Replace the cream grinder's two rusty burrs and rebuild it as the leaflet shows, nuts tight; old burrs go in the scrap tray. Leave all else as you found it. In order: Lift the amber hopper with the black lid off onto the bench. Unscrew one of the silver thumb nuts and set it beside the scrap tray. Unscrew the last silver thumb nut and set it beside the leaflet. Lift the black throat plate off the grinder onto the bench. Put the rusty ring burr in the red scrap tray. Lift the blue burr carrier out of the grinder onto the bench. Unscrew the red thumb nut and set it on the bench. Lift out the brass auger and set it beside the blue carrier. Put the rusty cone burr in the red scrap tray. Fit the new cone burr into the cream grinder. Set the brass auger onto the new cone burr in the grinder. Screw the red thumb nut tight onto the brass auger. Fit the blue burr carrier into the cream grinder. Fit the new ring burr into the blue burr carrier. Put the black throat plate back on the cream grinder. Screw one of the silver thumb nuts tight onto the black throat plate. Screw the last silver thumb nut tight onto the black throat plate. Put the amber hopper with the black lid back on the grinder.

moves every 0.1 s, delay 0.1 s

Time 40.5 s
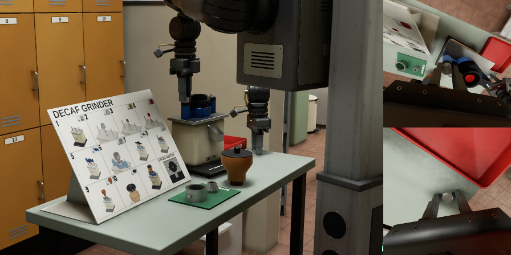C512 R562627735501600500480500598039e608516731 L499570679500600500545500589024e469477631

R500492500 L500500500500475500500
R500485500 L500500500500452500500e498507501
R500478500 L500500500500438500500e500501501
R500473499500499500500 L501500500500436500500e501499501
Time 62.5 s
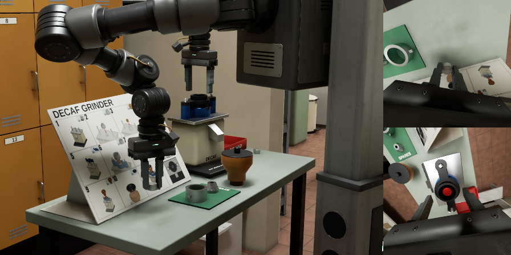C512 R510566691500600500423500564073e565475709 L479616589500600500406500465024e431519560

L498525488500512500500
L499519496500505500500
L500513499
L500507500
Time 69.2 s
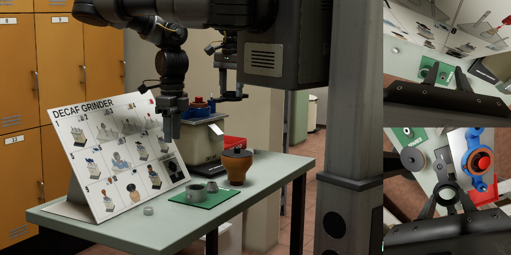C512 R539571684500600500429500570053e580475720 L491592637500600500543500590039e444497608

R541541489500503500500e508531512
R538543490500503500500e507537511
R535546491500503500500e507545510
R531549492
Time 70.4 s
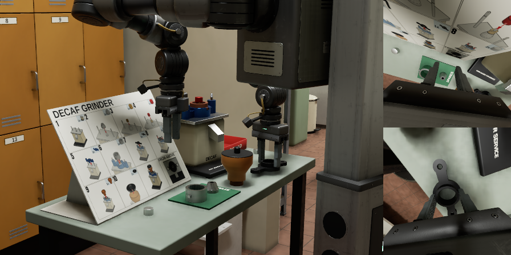C512 R565622676500600500434500575053e589522724 L490592637500600500543500590039e444497608

R500507500
hold
R500502500
hold
hold
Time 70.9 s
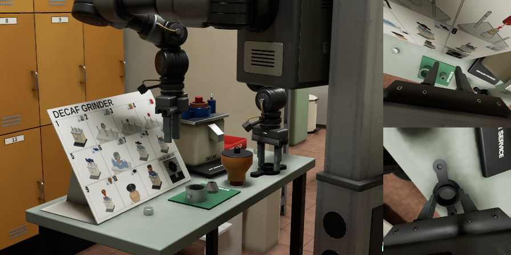C512 R565624676500600500434500575053e590523724 L490592637500600500543500590039e444497608

R500500500
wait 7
R500500500500500500520
hold
hold
hold
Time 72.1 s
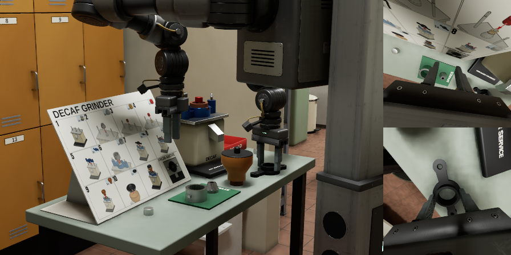C512 R565624676500600500434500575071e590523724 L490592637500600500543500590039e444497608

R500498500
R500491500
R500482500
R498470500
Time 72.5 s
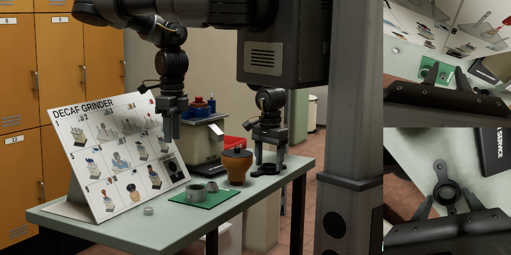C512 R565622676500600500434500575073e589521724 L490592637500600500543500590039e444497608

R495459501
R488451503500499500500
R483448504
R479449505500498499500e487449499
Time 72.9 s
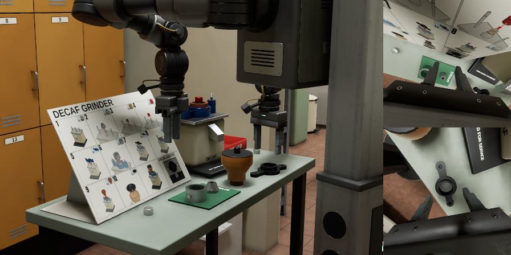C512 R562605677500600500433500574073e586505726 L490592637500600500543500590039e444497608

R476450506500498499500
R472451507500498500500
R470453508500498500500
R467455508500497500500
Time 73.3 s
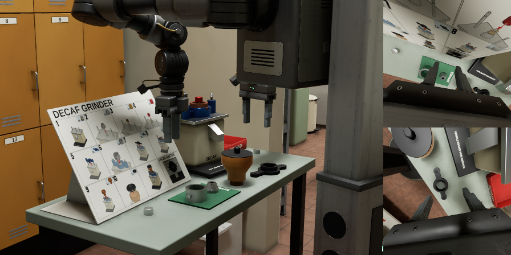C512 R552585680500600500431500573073e583486724 L490592637500600500543500590039e444497608

R464458509500497500500
R460461510500497500500
R456466511500497500500
R452475512500496500500
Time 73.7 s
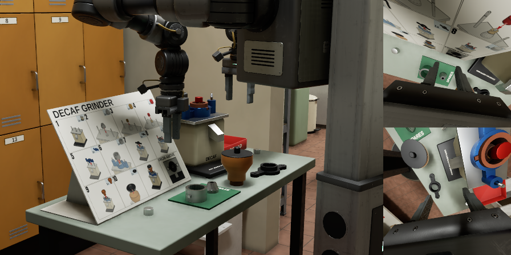C512 R537568684500600500429500570073e579474719 L491592637500600500543500590039e444497608

R450486514500496500500e476488481
R451503513500496500500e471501480
R455518512501497500500
R466524509501498501500
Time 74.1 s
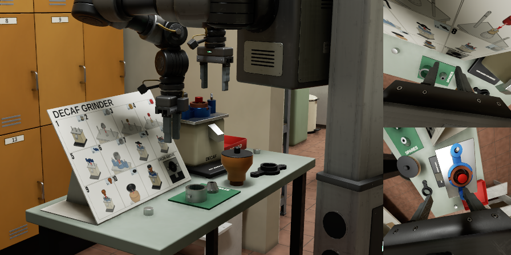C512 R518565689501600500425501566073e567474712 L490592637500600500543500590039e444497608

R480521506500498501500
R492513503500499501500
hold
hold
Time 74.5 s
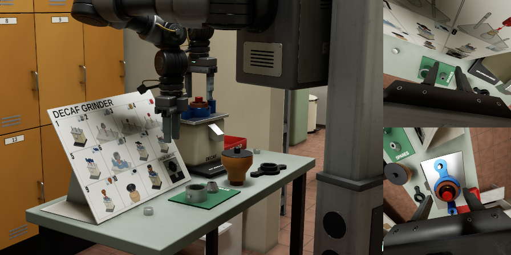C512 R510572691501600500424501564073e563478709 L490592637500600500543500590039e444497608

hold
hold
R500502500
R500505500
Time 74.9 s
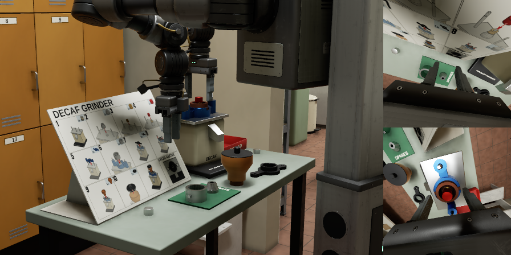C512 R510572691500600500424500564073e563479710 L490592637500600500543500590039e444497608

R500508500
R500511499
R500510500
R500507500
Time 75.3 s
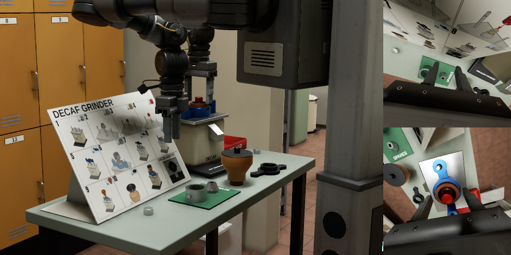C512 R510575691500600500424500564073e563481710 L490592637500600500543500590039e444497608

hold
R501501500
hold
R501500500500500500480
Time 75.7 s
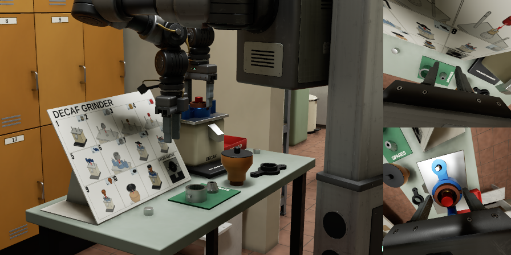C512 R510576691500600500424500565073e563482710 L490592637500600500543500590039e444497608

R500500500
hold
hold
hold
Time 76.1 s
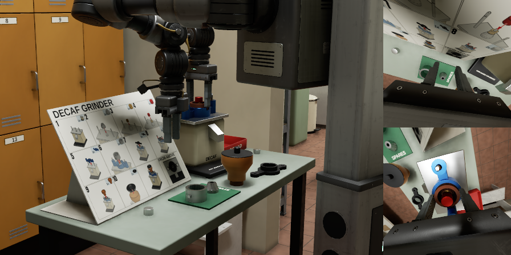C512 R510577691500600500424500564057e563482710 L490592637500600500543500590039e444497608

hold
R500500500500500500494
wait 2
R500492500
R500484500
R500475500
R501471499
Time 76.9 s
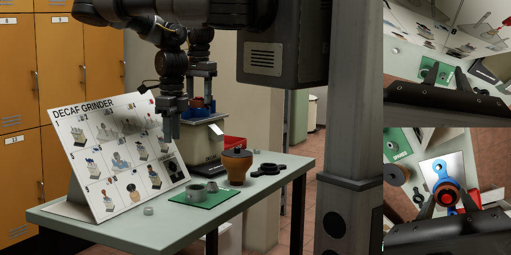C512 R510572691500600500424500565057e564478710 L490592637500600500543500590039e444497608

R500468499
R501469501500501500500
R504470509500507500500e509473498
R509473519500515500500e515474502
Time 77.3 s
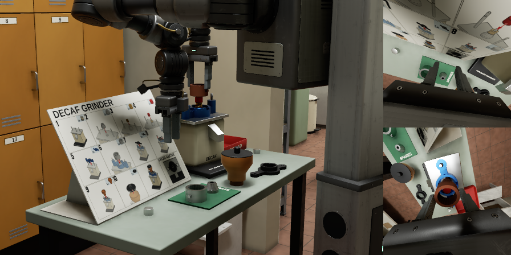C512 R510560692500600500426500567057e566470709 L490592637500600500543500590039e444497608

R515480533500526500500e522485511
R521491545500535500500e527499519
R523502551500540500500e527503520
R524511551500540500500e524506518
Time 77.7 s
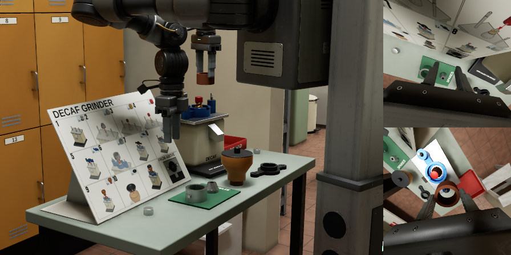C512 R518555708500600500462500592057e576467715 L490592637500600500543500590039e444497608

R522518549501539500500e521512517
R521524546501537500500e518520517
R519530542500534500500
R518536539500531500500
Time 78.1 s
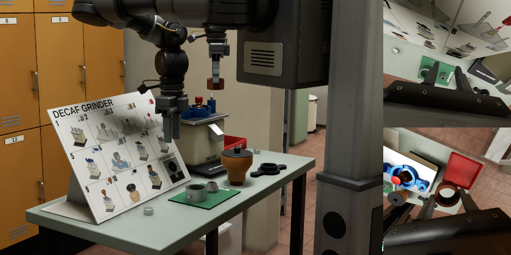C512 R526565727500600500513500599057e584474722 L490592637500600500543500590039e444497608

R516541535500527500500
R514545530501523500500
R511548523501518500500
R508551518501515500500
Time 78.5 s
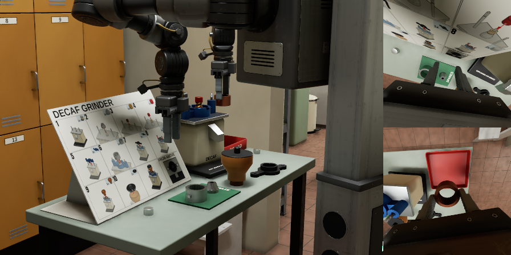C512 R532583740501600500545500589057e586488726 L490592637500600500543500590039e444497608

R505553513500511500500
R503552508500507500500
R502542503
R500530501501501501500
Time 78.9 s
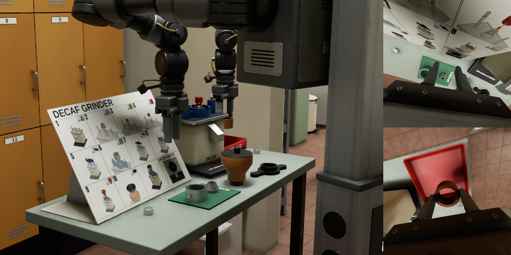C512 R534604744501600499555500583057e584503725 L490592637500600500543500590039e444497608

R499515500
hold
hold
hold
hold
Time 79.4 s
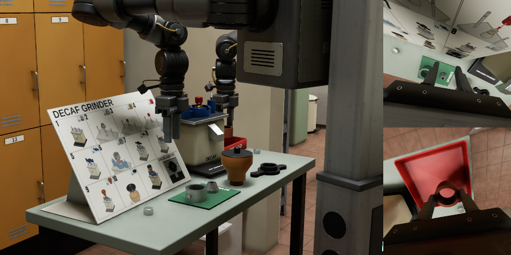C512 R534608744500600500555500583057e583506724 L490592637500600500543500590039e444497608

R500505499
R500512499
R501518499
R500519500
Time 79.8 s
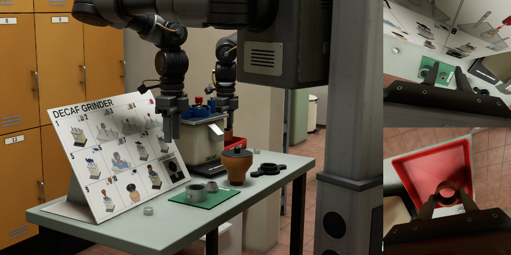C512 R534612744500600500555500583057e582510723 L490592637500600500543500590039e444497608

R500516499
R500513499
R500510500
R501509500
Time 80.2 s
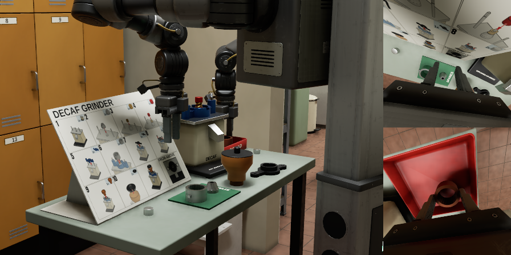C512 R534619744500600500555500583057e581514722 L490592637500600500543500590039e444497608

R500505500
hold
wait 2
R500500499500500500517
hold
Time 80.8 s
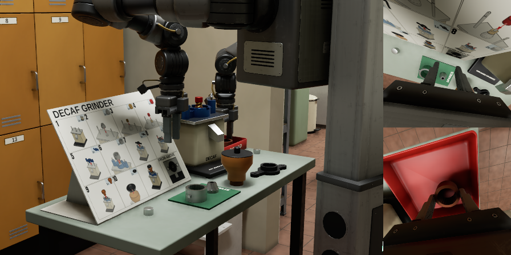C512 R534620744500600500555500583057e580516721 L490592637500600500543500590039e444497608

hold
hold
hold
hold
R500496500
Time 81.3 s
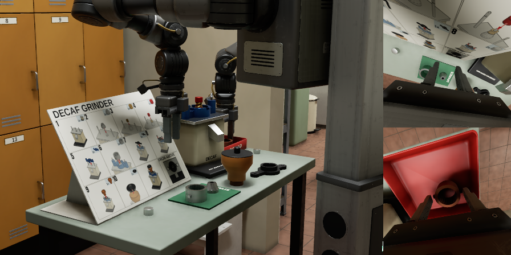C512 R534620744500600500555500583074e580516721 L490592637500600500543500590039e444497608

R500488500
R500476500
R500465499500501500500
R498456495500504500500
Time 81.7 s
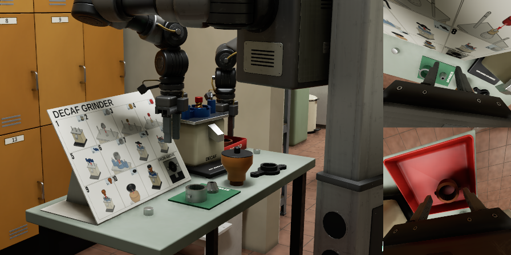C512 R534612744500600500556500583074e583509724 L490592637500600500543500590039e444497608

R496450491500508500500
R494448485500513499517
R492450481499517499500
R489452476499521500500
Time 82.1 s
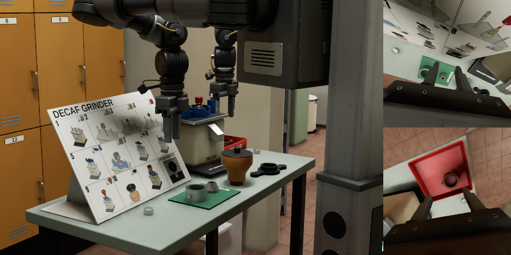C512 R532592738500600500568500573084e586497726 L491592637500600500543500590039e444497608

R488454472499526500500e497467497
R486457468500529499500e489465492
R484461465500532499500e485463488
R482466460499535499500e484470487
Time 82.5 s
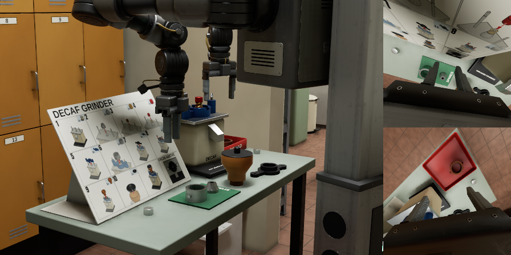C512 R526574726500600501591500542091e583484724 L491592637500600500543500590039e444497608

R482472458499539500500e482473485
R480479455499542500500e479479483
R479486452499544500500e475485481
R478496451499544500500e472496481
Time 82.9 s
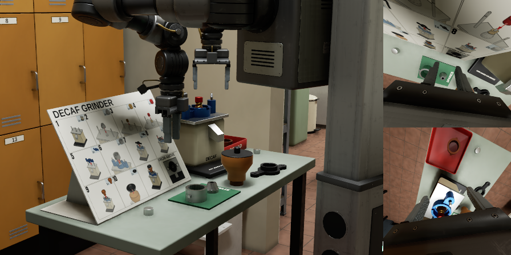C512 R518565709500600500599500486091e575475717 L491592637500600500543500590039e444497608

R479508453500543500500e471501480
R482516460500537500500e474509483
R488517472500526500500
R493512484499516500500
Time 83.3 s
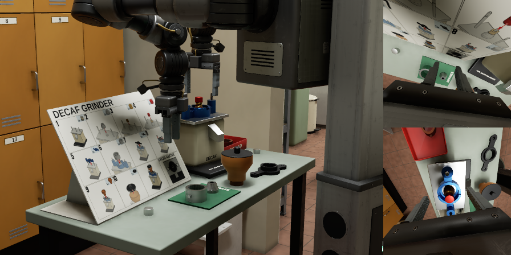C512 R511570693500600500580500440091e565477711 L490592636500600500543500590039e444497608

R498506494
hold
hold
R500500499
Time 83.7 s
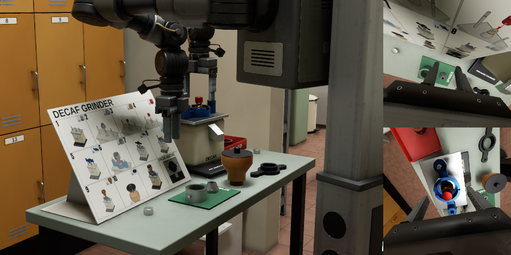C512 R510571691500600500576500435091e564479710 L491592637500600500543500590039e444497608

hold
hold
R500503500
R500507500
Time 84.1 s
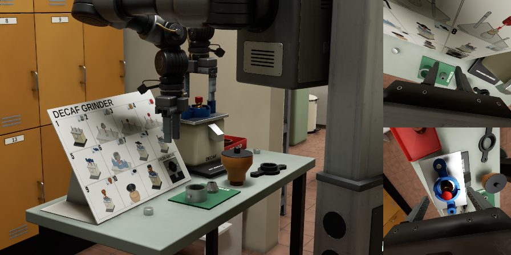C512 R510572691500600500576500436091e564479710 L490592637500600500543500590039e444497608

R500514500
R500519501
R500522501
R500522500
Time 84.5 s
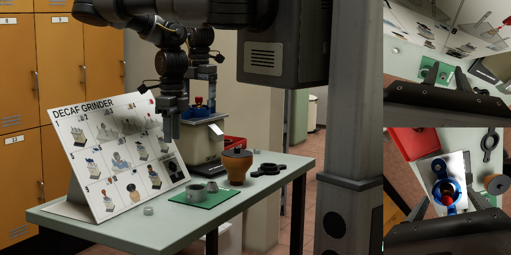C512 R510579691500600500577500436091e563484710 L490592637500600500543500590039e444497608

R500516499
R500511500
hold
hold
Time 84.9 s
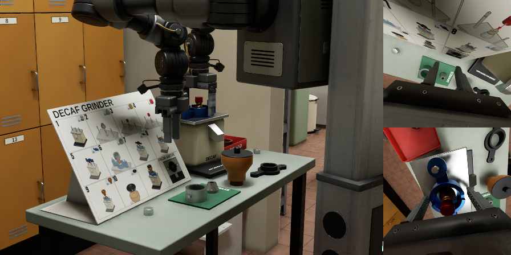C512 R510584691500600500577500436091e562488710 L490592637500600500543500590039e444497608

hold
R501500500500500500477
hold
hold
hold
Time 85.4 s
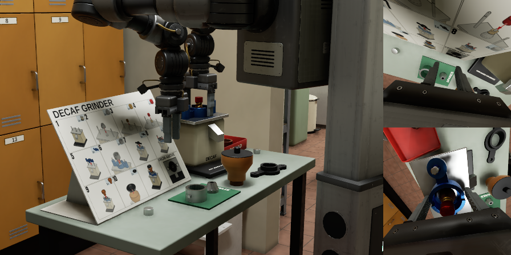C512 R510584691500600500577500436074e562488710 L490592637500600500543500590039e444497608

hold
R500500500500500500494
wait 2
R500492499
R500483499
R500474500
R500469500
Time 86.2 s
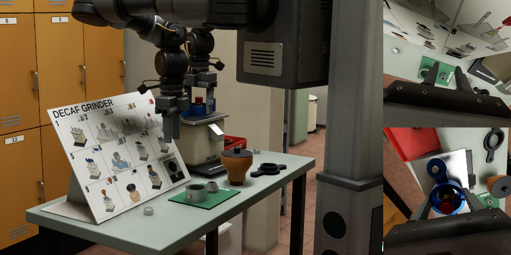C512 R510581691500600500577500436074e562486710 L490592637500600500543500590039e444497608

R500468499e504476498
R501467499e504475497 L501498500
R505467499e507473498 L501492504
R512469497500501500500e511469499 L503484509
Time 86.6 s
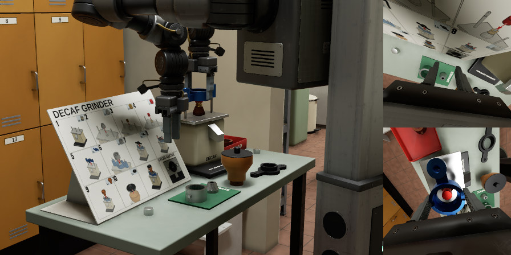C512 R510569691500600500577500436074e564478710 L491592637500600500543500590039e444497608

R529480495500502500500e521476508 L507473517e511467514
R546493493500503500500e530487518 L509463524e515458516
R556506497500503500500e536500525 L511459530e518460516
R557515503499504500500e538507526 L513460533
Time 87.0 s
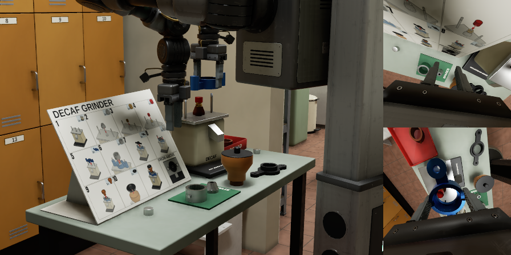C512 R523561689500600501575501433074e576469716 L493580644500600500543500590039e450483613

R553523509499504499500 L513464535
R547528514500504499500 L513467538e528467520
R542534519500503499500 L514474542e533470523
R537537523500503500500 L515480545
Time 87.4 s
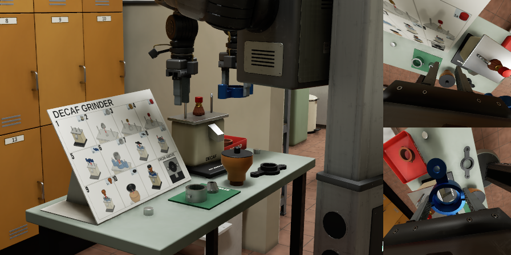C512 R541570692500600500571500430074e587474723 L498567657500600500543500590039e457474619

R533541525500503500500e534538519 L517489548
R528544526500503500500e531540515 L517496550
R522547525500502500500e525538510 L516506548
R518549523500502500500e520535507 L515512545
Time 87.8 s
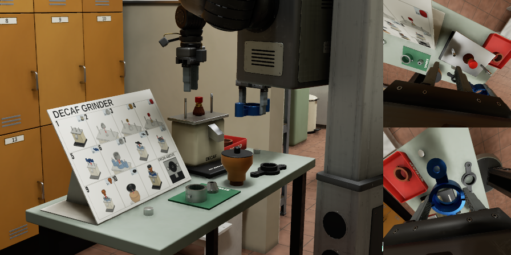C512 R556589703500600499568500427074e602492731 L505562678500600500543500590039e475470633

R514551519e513535503 L512513534
R511553516501501500500 L508510523
R507550511501501500500 L504507511
R503544507
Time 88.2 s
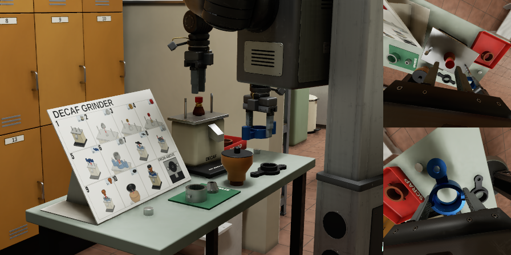C512 R562610711500600500567499426074e606507732 L510567691500600500543500590039e485475639

R501534503
R500525501
R499517500
R500513500
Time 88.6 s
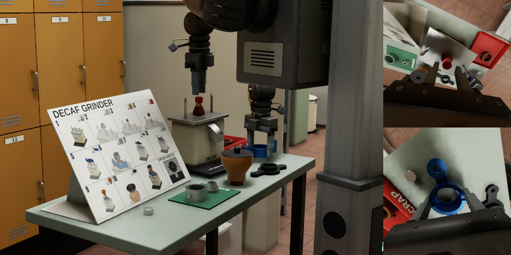C512 R562624712500600500566500425074e606515730 L510567691500600500543500590039e485475639

R500507499
R500502499
hold
hold
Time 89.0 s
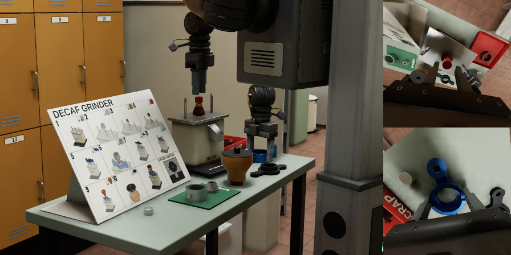C512 R562626712500600500567500425074e605517730 L510567691500600500543500590039e485475639

L500502500
R500501500500500500518 L500505500
L500510500
L499513500
L499511500
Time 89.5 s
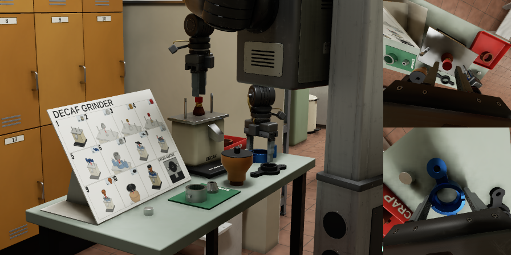C512 R562627712500600500567500425091e605517730 L510570691500600500543500590039e485477640

L500508500499500500479
L500504499
L500501499500500500500
hold
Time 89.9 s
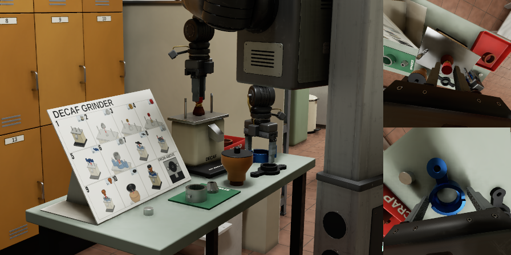C512 R562627712500600500567500425092e605517730 L510573691500600499543501590024e485479640

R500499499 L500500500500496500500
R500493499e499493501 L500500500500475500491
R500486500e502487503 L500500500501452500500
R500478500e503483504 L500500500501438500500e494509499
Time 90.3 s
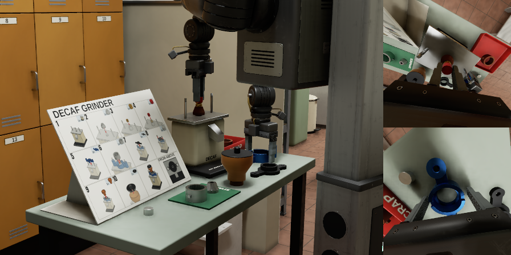C512 R562625712500600500567500425092e605514730 L510573691500600499522501597024e484481640

R500475500e504481504 L500499500500436500500
R499475500500496500500 L500500500500436500500e498501499
R500479500500490500500 L500499500500436500500e499498499
R500482499500477500500 L500500500500436500500e499499499
